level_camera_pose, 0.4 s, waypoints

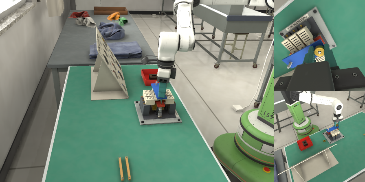R 131 501 883, 0 100 0, -19 0 -98, 26. Base. Camera 639, 2 49 87, 100 -4 0
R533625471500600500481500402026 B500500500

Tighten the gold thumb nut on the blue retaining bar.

R533625471500600500411500454000 B501500500
